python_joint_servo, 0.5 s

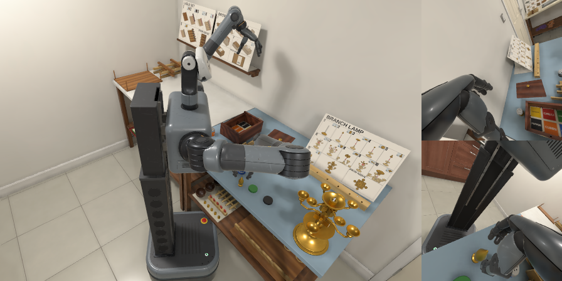R joints 96 46 -104 123 131 -49 -86, 311 -9 74, 0 0 -100, -90 44 0, 44, tips 17 17 123, 26 77 124, 6 77 124, -13 40 67. L joints 3 88 52 94 97 -108 -4, 399 548 496, 1 0 -100, -98 20 -1, 96, tips 17 13 122, 29 -106 123, 6 -107 125, -18 -107 121. Torso joints 634. Base. Camera 40 -809 966, 10 77 -63, 100 -9 5
right.servo_j([1.683, 0.807, -1.822, 2.149, 2.287, -0.850, -1.504])
right.gripper.move(0.044)
right.move_thumb(0.017, 0.017, 0.123)
right.move_index(0.026, 0.077, 0.124)
right.move_middle(0.006, 0.077, 0.124)
right.move_ring(-0.013, 0.040, 0.067)
left.servo_j([0.045, 1.541, 0.912, 1.637, 1.685, -1.877, -0.068])
left.gripper.move(0.096)
left.move_thumb(0.017, 0.013, 0.122)
left.move_index(0.029, -0.106, 0.123)
left.move_middle(0.006, -0.107, 0.125)
left.move_ring(-0.018, -0.107, 0.121)
torso.move(0.634)
base.move(0.000, 0.000, 0.000)

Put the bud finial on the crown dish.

right.servo_j([1.643, 0.747, -1.881, 2.103, 2.240, -0.796, -1.523])
right.gripper.move(0.045)
right.move_thumb(0.016, 0.016, 0.123)
right.move_ring(-0.013, 0.040, 0.066)
left.servo_j([0.047, 1.547, 0.910, 1.632, 1.688, -1.877, -0.067])
torso.move(0.633)
